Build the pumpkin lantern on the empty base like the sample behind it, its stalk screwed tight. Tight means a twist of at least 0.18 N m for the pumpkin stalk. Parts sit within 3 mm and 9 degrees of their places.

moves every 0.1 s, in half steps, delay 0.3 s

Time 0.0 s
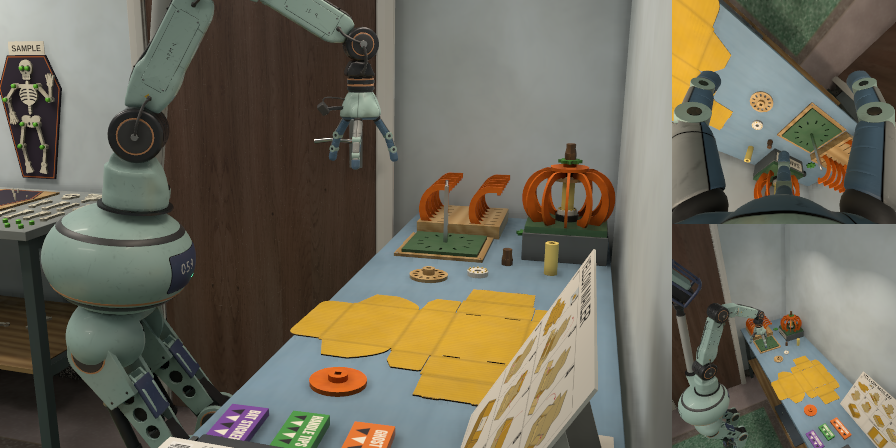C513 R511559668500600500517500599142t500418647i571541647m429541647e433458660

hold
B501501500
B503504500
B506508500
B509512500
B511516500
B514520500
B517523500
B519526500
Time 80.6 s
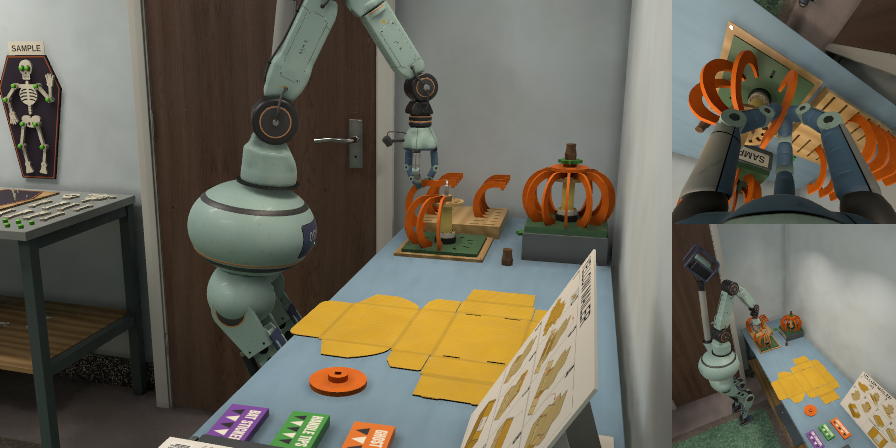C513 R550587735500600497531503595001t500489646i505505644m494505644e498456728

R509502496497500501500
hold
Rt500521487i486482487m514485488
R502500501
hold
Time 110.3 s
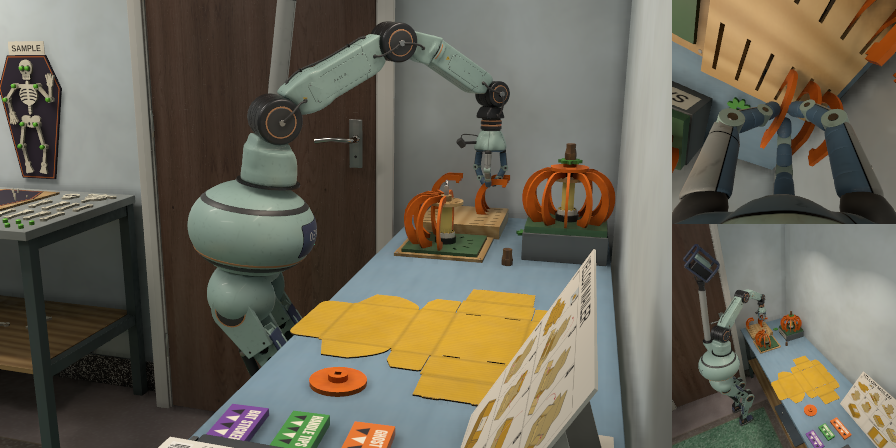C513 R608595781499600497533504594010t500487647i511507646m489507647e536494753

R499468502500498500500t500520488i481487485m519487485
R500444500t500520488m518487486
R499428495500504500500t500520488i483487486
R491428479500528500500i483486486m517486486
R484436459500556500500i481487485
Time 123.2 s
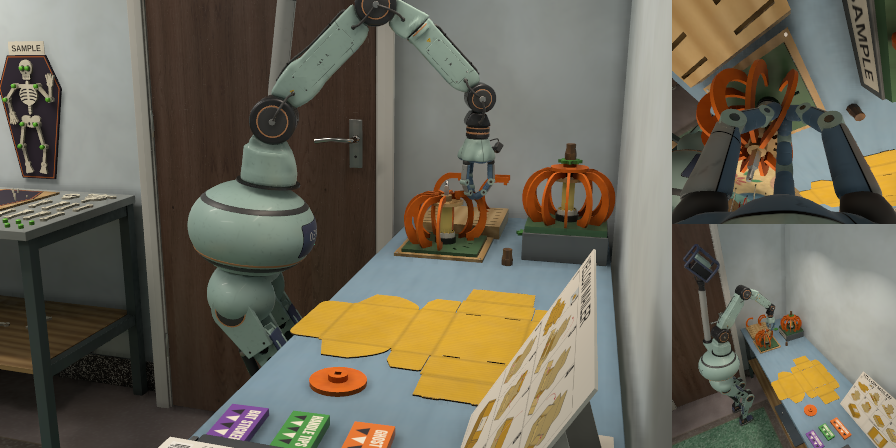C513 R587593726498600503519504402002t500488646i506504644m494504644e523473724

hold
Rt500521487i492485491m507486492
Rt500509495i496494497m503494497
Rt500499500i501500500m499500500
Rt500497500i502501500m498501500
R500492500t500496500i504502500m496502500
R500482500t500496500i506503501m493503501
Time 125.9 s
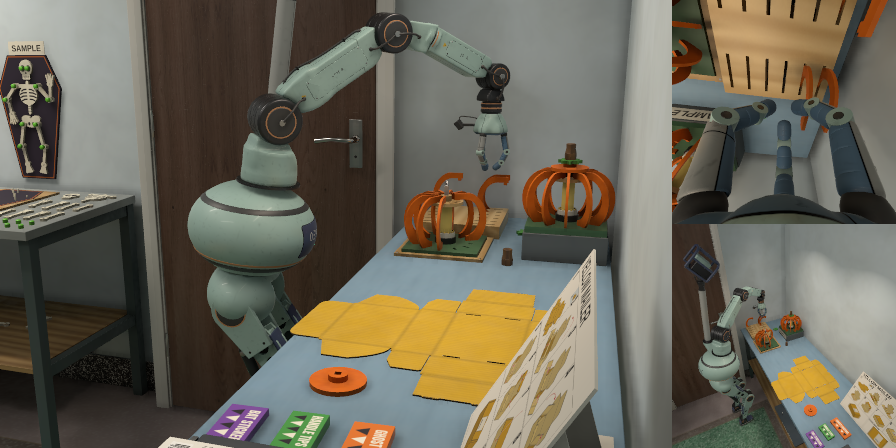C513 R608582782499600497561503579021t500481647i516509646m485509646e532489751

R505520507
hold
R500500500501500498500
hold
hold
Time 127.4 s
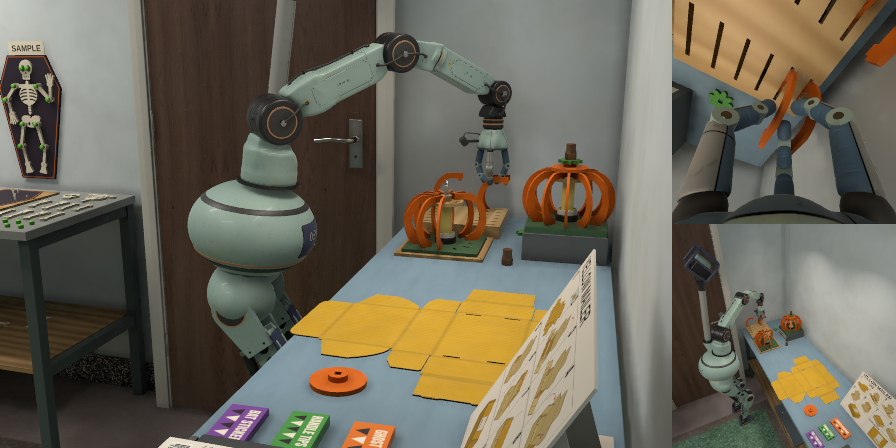C513 R611595790499600497531503595021t500481647i516509646m485509646e538501758

R500500500500502500500
Rt500505500i496498500m504497500
Rt500505500i496498500m505497500
Rt500505500i496498500
Rt500507496i491495495m509495495
Rt500514491i483489488m517489487
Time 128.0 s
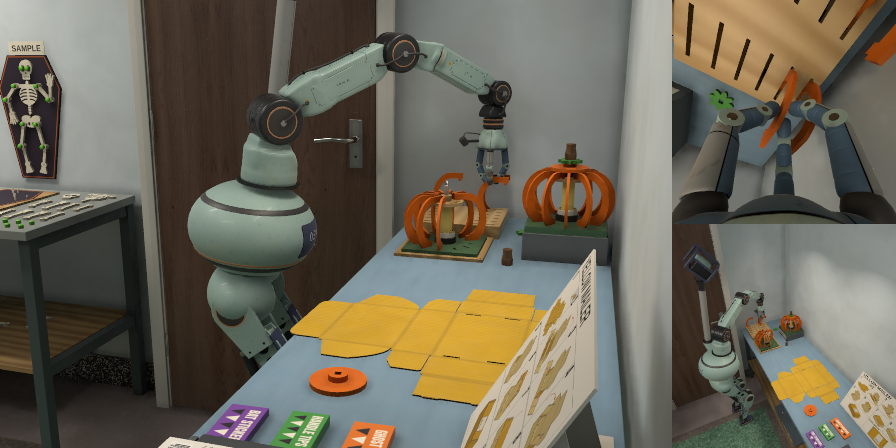C513 R611595790499600498532503595012t500486647i512507647m488507647e538501758

R500498500t500517489i481487485m520487484
R500484500t500518489m517487486
R500468500500498500500t500519489i483487487m517487486
R500446500i483487486m517486486
R500430496500504500500t500519488
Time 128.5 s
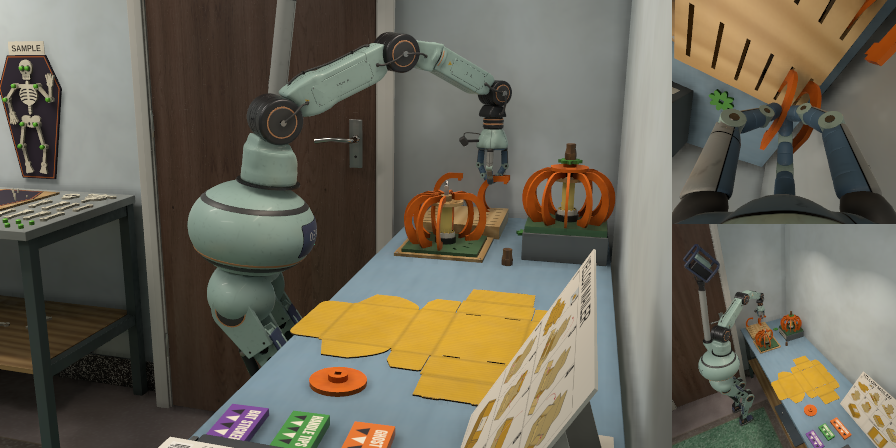C513 R611594790499600497532503595002t500489646i506505644m494505644e538501758

R500436472500530500500
R499458446501558498500
R498482427501576498500i484486486m516485486
R498498423501584498500
R499506421501586498500
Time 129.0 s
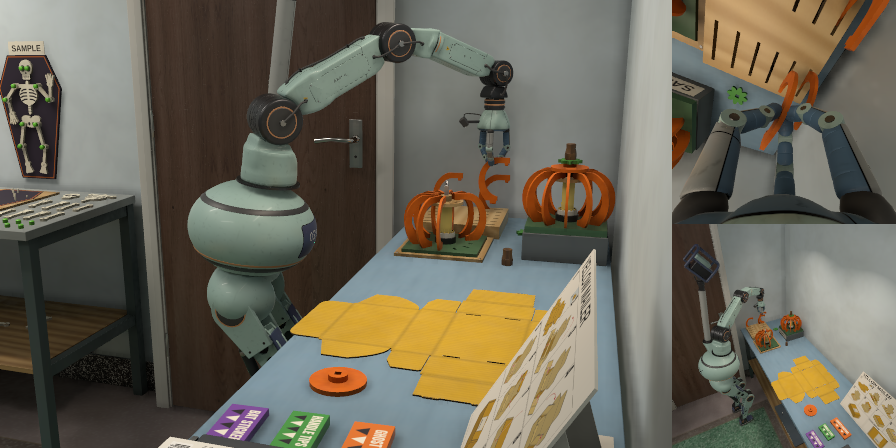C513 R611580786499600498546503589002t500489645i506505644m495505644e535495755

R497506420500586500500
R498506418500586500500i485485487
R498506418501586498500
R498506418501588498500
R496506419500588500500m515484487
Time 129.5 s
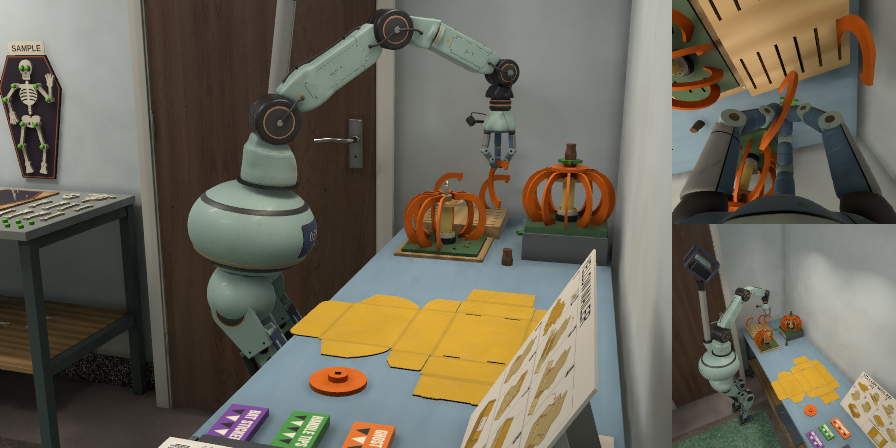C513 R610579765499600499595501530001t500489645i506505644m494505644e533487744

R493508420500586500500
R489508422500586500500
R484510427502588501500
R478512430502586501500
R472512433500586500500
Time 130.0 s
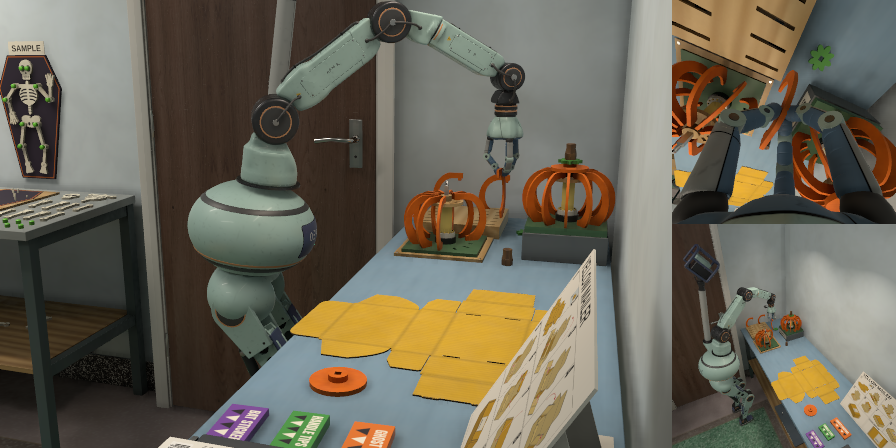C513 R609581743500600500587500451001t500489645i506505644m494505644e531482734

R463512435500588500500i486485488m514484487
R457516438502588501500
R452516443502586501500
R444518454502576501500
R439518465502564501500
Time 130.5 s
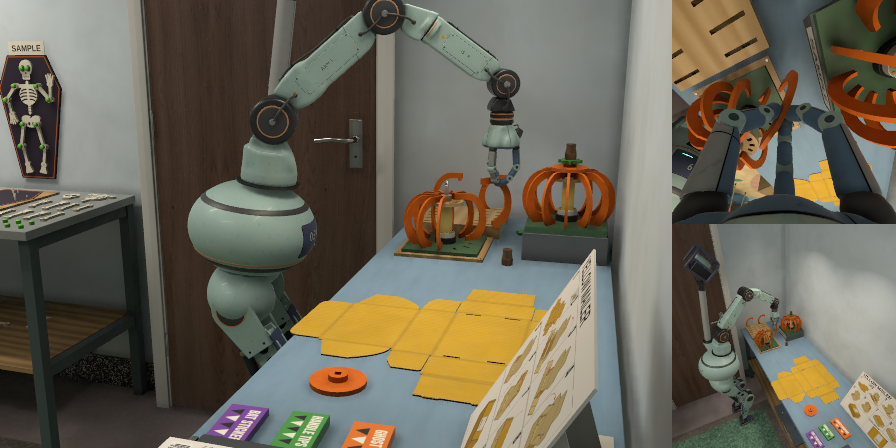C513 R602585725500600502523502403001t500488646i506505644m494504644e527478725

R446516485502540501500
R457512503t500520487i487485488m513484488
R475506507499502502500
R491502504499500502500
hold
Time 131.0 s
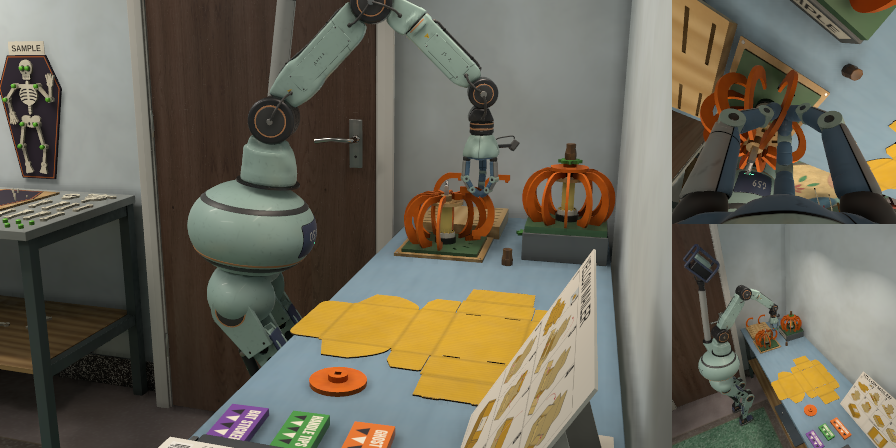C513 R588589716501600503468504405001t500488646i506505644m494504644e520471720

Rt500521487i488485488m512484488
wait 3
R503502499i489484489
R503506499
R501510498
R500512500
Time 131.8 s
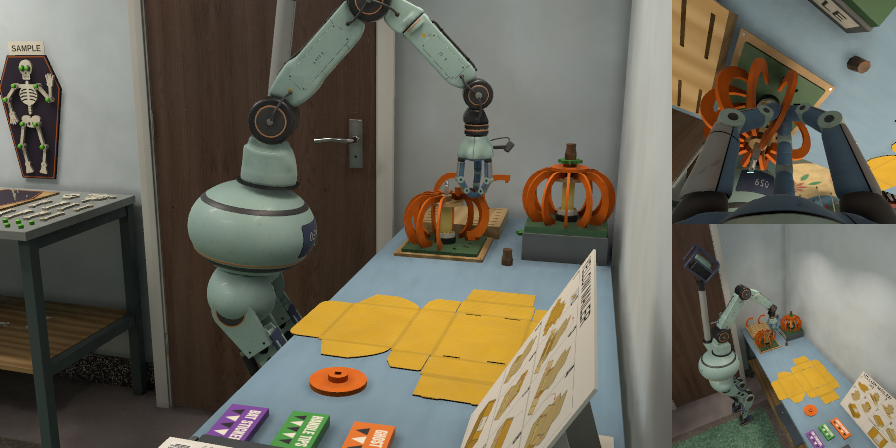C513 R585590716501600503468503405001t500488645i506504644m494504644e519470720

R500510500m511484489
R500510500
R500510500
R500510500t500522486i490484489
R502510501
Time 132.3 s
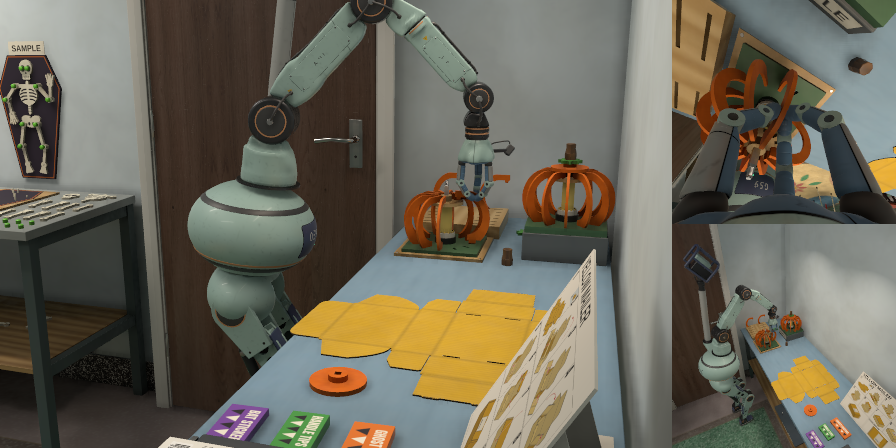C513 R586592716501600503468503405001t500488645i506504644m494504644e520471720

hold
R500502500
Ri491484490m510484489
hold
Rt500519489i492487492m509487492
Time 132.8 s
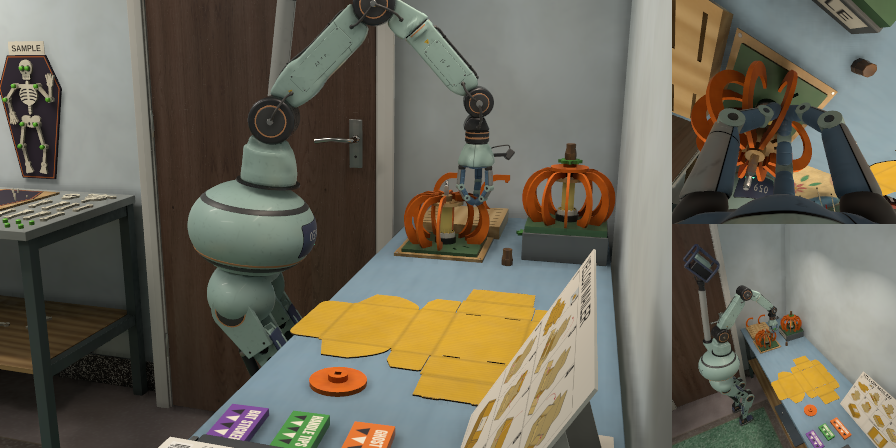C513 R586594716501600503468503405001t500488645i506504644m494504644e522472720

Rt500508496i496494497m504494497
Rt500499500i501500500m499500500
R500500500500502500500t500497500i502501500m498501500
Rt500497500i503502500m496502500
R500494500500500500500m497501500
R500484500i502501500m498501500
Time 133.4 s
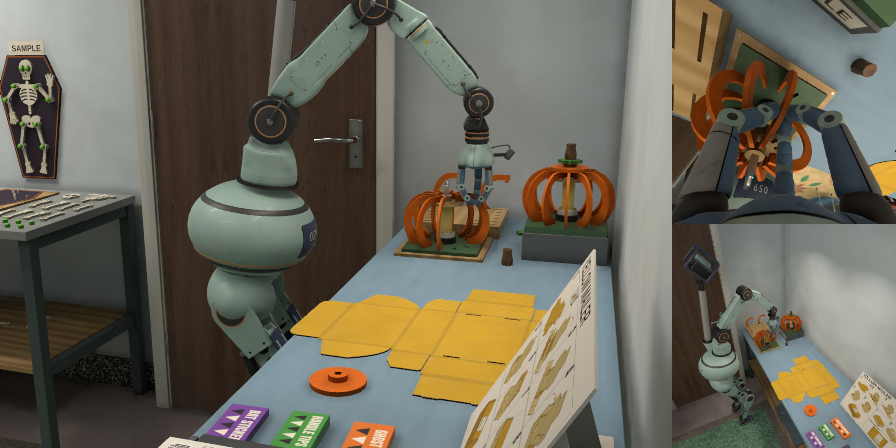C513 R586594716501600503468503405003t500487646i507504644m494504645e522472720

R500470500i503502501m497502501
R500460500500498500500t500499500i505502501m495502501
R499458522500478500500i505502502m495502502
R497458549498452499500t500498500m496502501
R495472573498430499500t500499501i503501501
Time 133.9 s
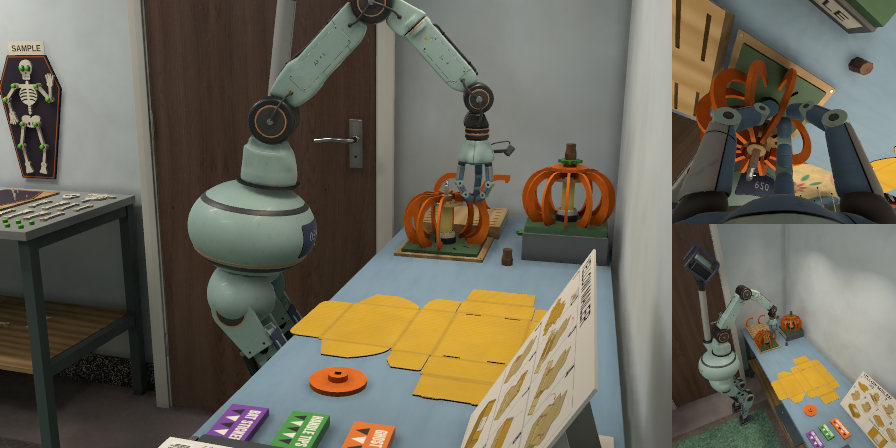C513 R586591716501600503468503405011t500484646i510507644m490506645e520471720

R495488585498418499500
R498500589498416499500
R498500589498416499500
R496500588498414499500
R495500589498414499500
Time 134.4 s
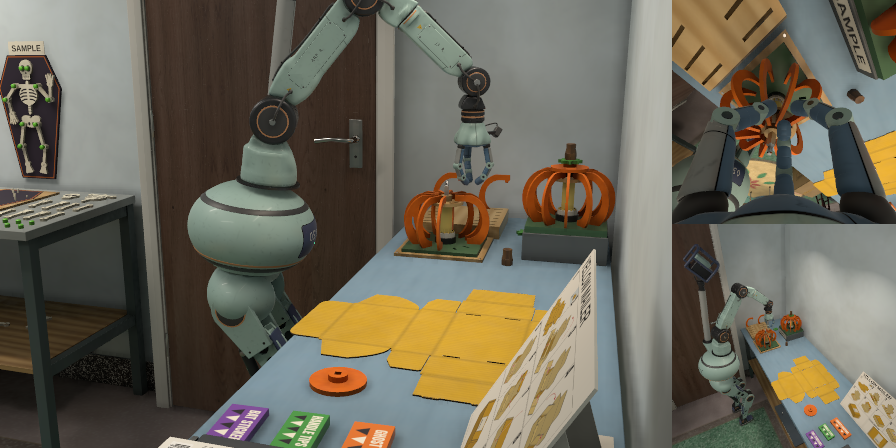C513 R585583730501600502515502401020t500482647i515509646m485509646e515467726

R496500588500416500500
R496500588499416502500
R496500588499414502500
R496500588500414500500
R498500589500414500500
